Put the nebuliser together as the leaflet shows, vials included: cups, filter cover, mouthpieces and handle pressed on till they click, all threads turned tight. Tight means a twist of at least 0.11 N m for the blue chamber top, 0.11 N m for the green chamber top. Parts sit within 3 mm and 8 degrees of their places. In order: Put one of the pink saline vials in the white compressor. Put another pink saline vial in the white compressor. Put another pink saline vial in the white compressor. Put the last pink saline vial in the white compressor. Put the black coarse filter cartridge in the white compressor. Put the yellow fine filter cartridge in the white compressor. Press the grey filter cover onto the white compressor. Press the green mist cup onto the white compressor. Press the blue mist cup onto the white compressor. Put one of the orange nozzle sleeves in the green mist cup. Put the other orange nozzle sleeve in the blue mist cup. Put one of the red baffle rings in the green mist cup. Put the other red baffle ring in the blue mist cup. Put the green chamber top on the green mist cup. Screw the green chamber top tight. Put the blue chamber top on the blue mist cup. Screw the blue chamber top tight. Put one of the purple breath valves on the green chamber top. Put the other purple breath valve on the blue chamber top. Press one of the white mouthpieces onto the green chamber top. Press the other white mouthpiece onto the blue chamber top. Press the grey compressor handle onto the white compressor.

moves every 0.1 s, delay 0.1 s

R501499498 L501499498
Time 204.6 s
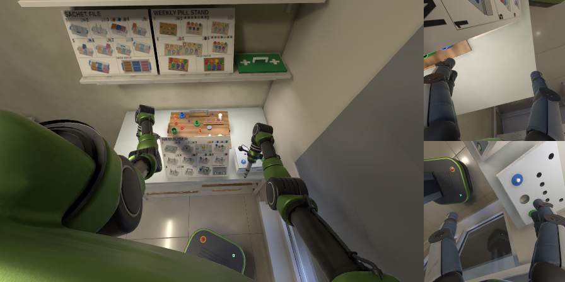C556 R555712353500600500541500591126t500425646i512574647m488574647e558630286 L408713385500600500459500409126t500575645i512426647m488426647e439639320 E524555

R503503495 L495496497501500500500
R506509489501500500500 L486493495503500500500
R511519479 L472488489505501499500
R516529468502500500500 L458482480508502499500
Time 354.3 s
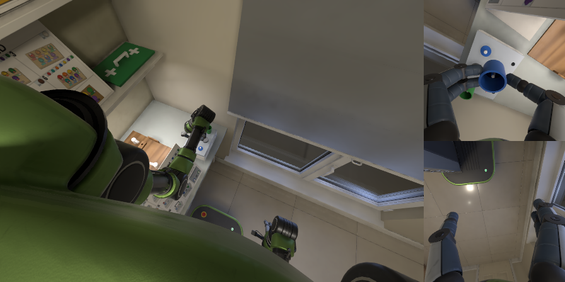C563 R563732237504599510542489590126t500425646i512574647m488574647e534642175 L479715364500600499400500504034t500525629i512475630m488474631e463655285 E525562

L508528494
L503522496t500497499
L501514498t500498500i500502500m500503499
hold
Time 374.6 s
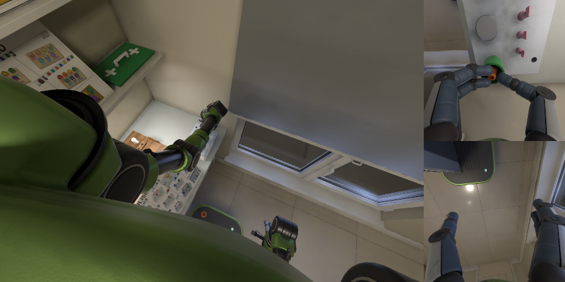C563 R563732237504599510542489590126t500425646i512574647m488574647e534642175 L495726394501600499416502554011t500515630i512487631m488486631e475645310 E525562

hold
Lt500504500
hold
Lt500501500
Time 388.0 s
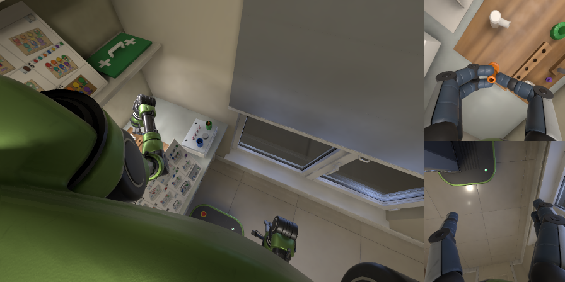C563 R563732237505599510542489590126t500425646i512574647m488574647e535642175 L411709372504598478400502491001t500509629i512491631m488492630e448650301 E525562

L584481508503512497500
L584480501503512498500
L584480494502512499500
L584480488503513500500
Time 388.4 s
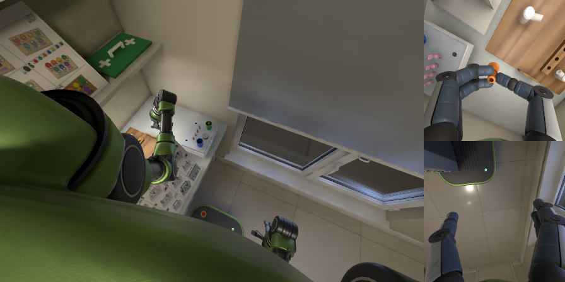C563 R563732237505599510542489590126t500425646i512574647m488574647e534642175 L438703375503598482400504504001t500509629i512491631m488492630e456652297 E525562

L582481482504513500500
L578483478507515500500
L572486475509516500500
L562493476511517499500
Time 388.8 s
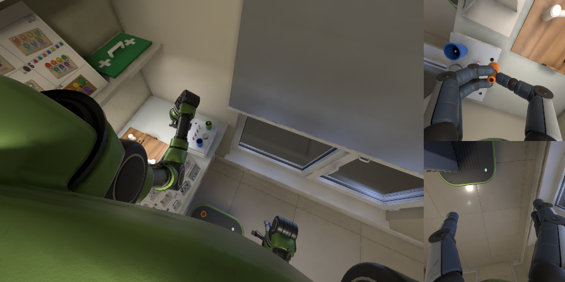C563 R563732237505599510542489590126t500425646i512574647m488574647e534642175 L464698370499599487402502520001t500509629i512491631m488492630e461654289 E525562

L551501479511516498500
L535512484509513498500
L522520489506509498500
L511523494
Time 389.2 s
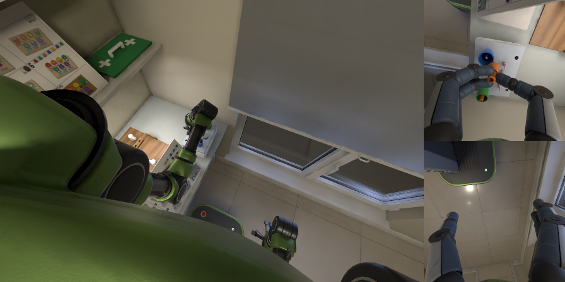C563 R563732237504599510542489590126t500425646i512574647m488574647e534642175 L480698364499600498407500536001t500509629i512491631m488492630e461656280 E525562

L505520497
L501513499
L500507499
hold
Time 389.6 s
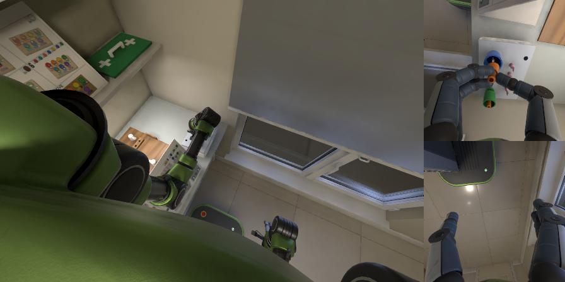C563 R563732237504599510542489590126t500425646i512574647m488574647e534642175 L482705363500600500408500539001t500509629i512491631m488492630e461656279 E525562

hold
hold
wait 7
L499501499499500498500
L499502499497500497500
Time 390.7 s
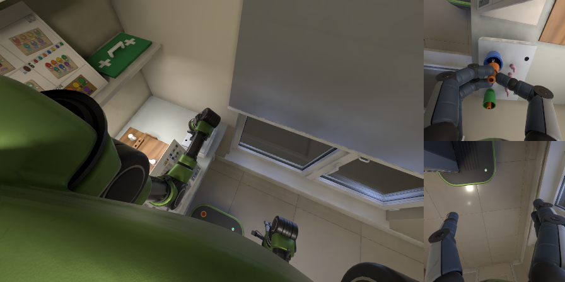C563 R563732237504599510542489590126t500425646i512574647m488574647e534642175 L482705363500600500408500539001t500509629i512491631m488492630e461656279 E525562

L498502499496500496500
L499502500496500496500
L499503499
L500505499
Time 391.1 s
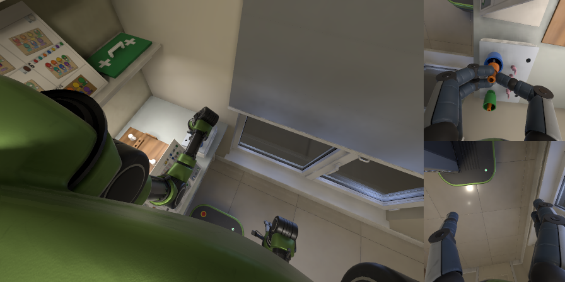C563 R563732237504599510542489590126t500425646i512574647m488574647e534642175 L482706363504600496408505539001t500509629i512491631m488492630e461656280 E525562

L500506499
L499507499
L499506499
L499506499
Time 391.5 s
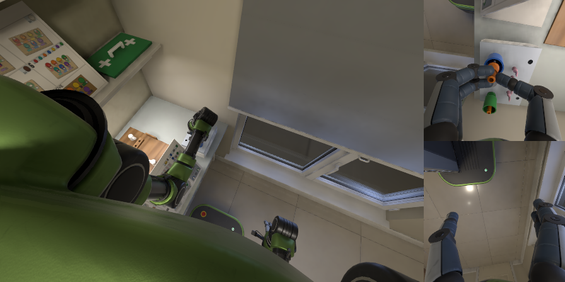C563 R563732237504599510542489590126t500425646i512574647m488574647e534642175 L482708363505600495408506539001t500509629i512491631m488492630e461656280 E525562

L500506499
L500507500
L500507499
L500507499
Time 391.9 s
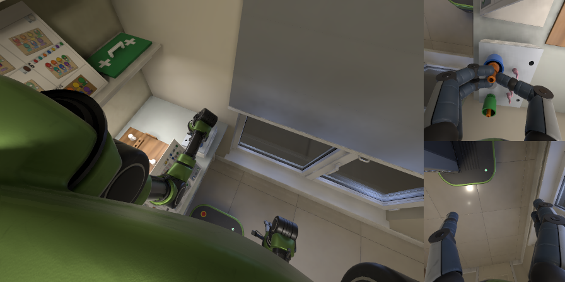C563 R563732237504599510542489590126t500425646i512574647m488574647e534642175 L482710363505600495408506539001t500509629i512491631m488492630e461656280 E525562

L500506499
L500506499
L500506500
L499505500
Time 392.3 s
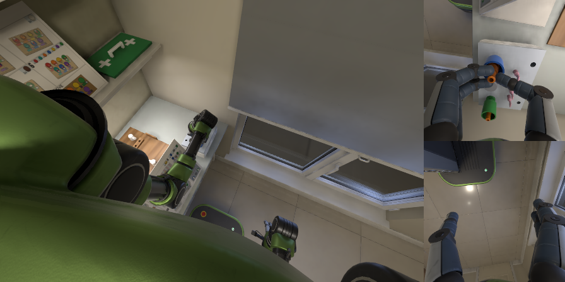C563 R563732237504599510542489590126t500425646i512574647m488574647e534642175 L482712363505600495408506539001t500509629i512491631m488492630e460656279 E525562

L499504500
L499503499
L500502499
hold
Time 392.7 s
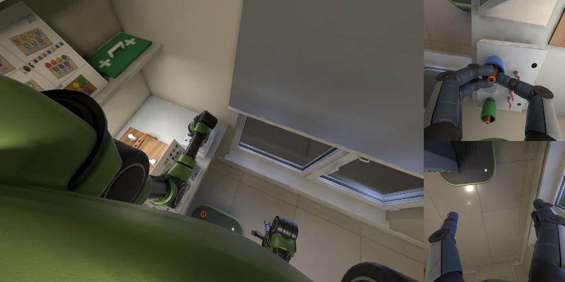C563 R563732237504599510542489590126t500425646i512574647m488574647e534642175 L482714363505600495408506539001t500509629i512491631m488492630e460656279 E525562

hold
hold
Lt500499499i500501499
Lt500504500i500497500m500496500
Lt500509501i500492500m500491501
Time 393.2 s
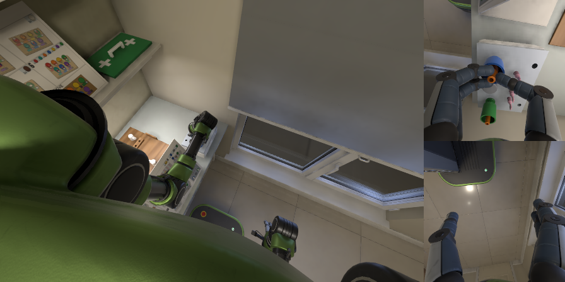C563 R563732237504599510542489590126t500425646i512574647m488574647e534642175 L482714363505600495408506539001t500509629i512491631m488492630e461656280 E525562

Lt500510501i500490500m500490501
Li500491500m500491501
Lt500507501m500494500
Lt500507501i500498500m500498500
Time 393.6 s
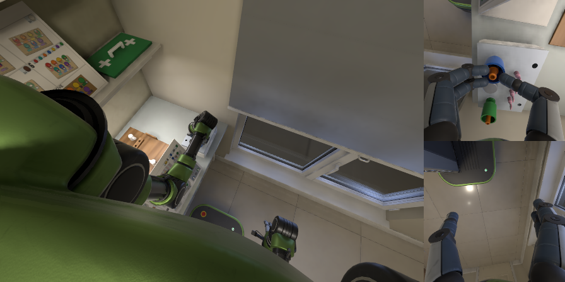C563 R563732237504599510542489590126t500425646i512574647m488574647e534642175 L482714363505600495408506539018t500517629i512481631m488482631e460656280 E525562

hold
Li500501500
Lt500501501
Lt500498500
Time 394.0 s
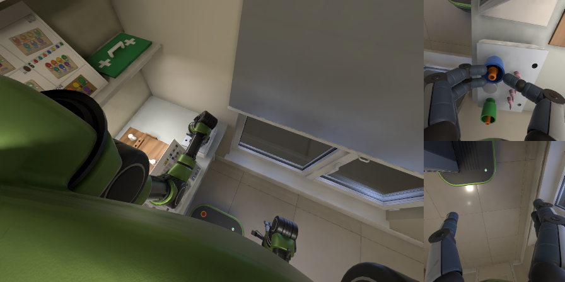C563 R563732237504599510542489590126t500425646i512574647m488574647e534642175 L482714363505600495408506539025t500523629i512481631m488480631e461656279 E525562

L500499499
hold
Lt500499500
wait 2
L500490499
L499480500t500504500i500496500m500496500
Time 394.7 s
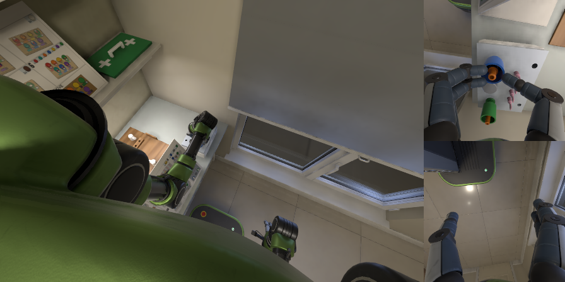C563 R563732237504599510542489590126t500425646i512574647m488574647e534642175 L482714363505600495408506539023t500520630i512481631m488480631e461656279 E525562

L495470502t500508500i500492500m500493500
L488464505
L473465513500499500500
L457469522500497500500
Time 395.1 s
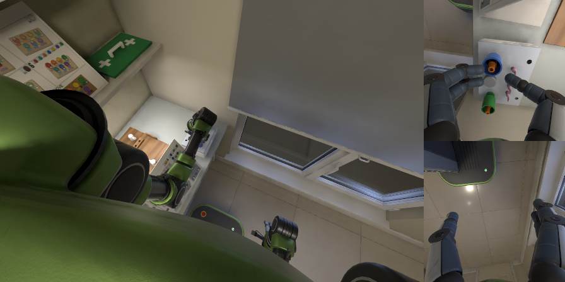C563 R563732237504599510542489590126t500425646i512574647m488574647e534642175 L480705364505600496408506539036t500527630i512474631m488475631e460656280 E525562

L441476528500494500500
L432483531500491501500
L426493530500486501500
L424501528500481501500
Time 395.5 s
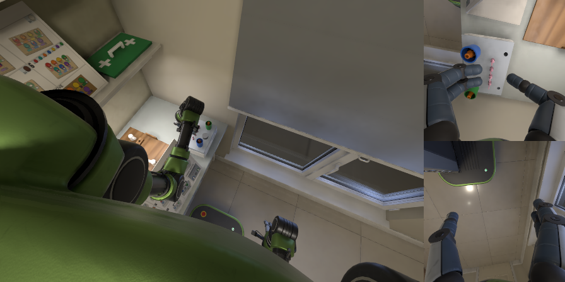C563 R563732237504599510542489590126t500425646i512574647m488574647e534642175 L462697373506600496406507532038t500528630i512473631m488474631e459655287 E525562

L422508523501475501500
L419512519501470502500
L417514514501466502500
L417515509501464502500
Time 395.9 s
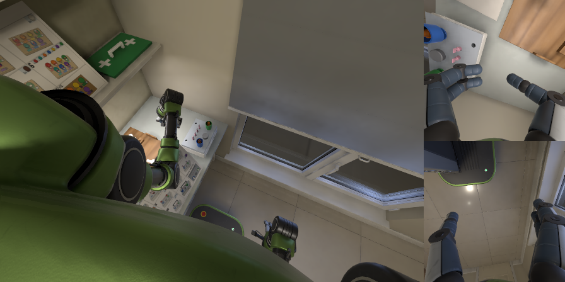C563 R563732237504599510542489590126t500425646i512574647m488574647e534642175 L437700381506600497400506505038t500528630i512473631m488474631e453652297 E525562

L420516502500464502500
L426518495500465503500
L432522489500466503500
L437524483500467502500
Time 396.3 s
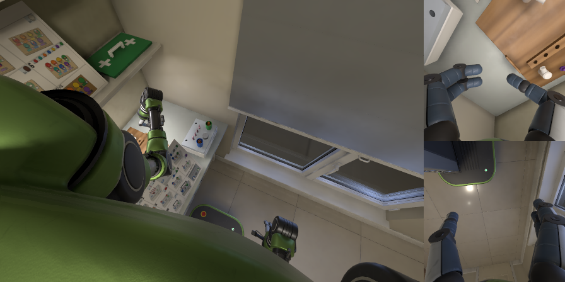C563 R563732237504599510542489590126t500425646i512574647m488574647e535642175 L411706382505600499406505466038t500528630i512473631m488474631e445648305 E525562

L442522477500468502500
L444518472500468502500
L445512464500466502500
L445506456499465502500
